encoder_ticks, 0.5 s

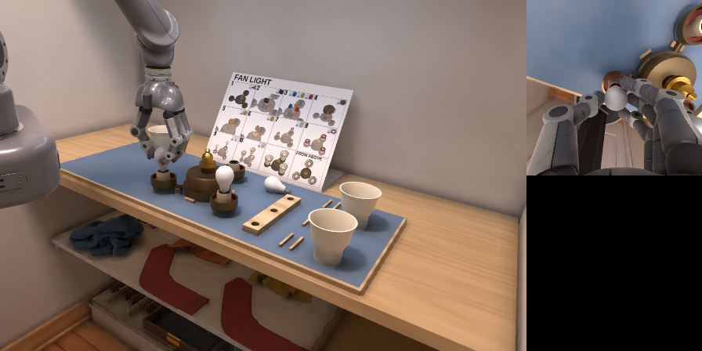R joints -64 31 -38 123 22 42 42, 437 227 116, 0 0 -100, 65 -76 0, 36, tips 0 -28 175, 30 19 176, 0 32 179, -30 19 176. Torso joints 791. Base. Camera 77 -646 440, 57 73 -38, 80 -60 6
1323,2402,1620,3450,2299,2520,2524,36,0,-28,175,30,19,176,0,32,179,-30,19,176,791,0,0,2048

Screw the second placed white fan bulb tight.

1208,2467,1476,3445,2417,2590,2946,21,0,-16,171,30,19,176,0,17,175,-30,19,176,791,0,0,2048
